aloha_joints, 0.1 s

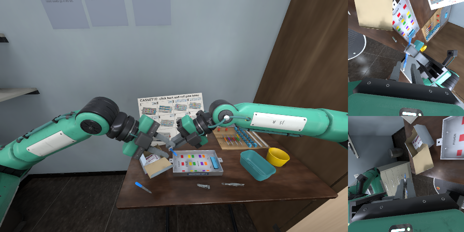R joints 103 46 -90 124 -66 44 -106, 452 -4 991, 1 76 -65, 1 -65 -76, 7. L joints 80 40 -56 132 95 -67 -55, 409 6 1022, 9 -75 -65, 49 -53 69, 28. Torso joints 480. Base. Camera 145 -4 1295, 86 -3 -50, -4 -100 0
[1.394, 0.698, -0.971, 2.311, 1.659, -1.168, -0.959, 0.25, 1.799, 0.795, -1.569, 2.168, -1.148, 0.765, -1.847, 0.06, 0.480, 0.000, 0.000, 0.000]

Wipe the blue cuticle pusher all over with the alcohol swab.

[1.381, 0.677, -0.994, 2.312, 1.619, -1.158, -0.944, 0.20, 1.799, 0.795, -1.569, 2.168, -1.148, 0.765, -1.847, 0.07, 0.480, 0.000, 0.000, 0.000]
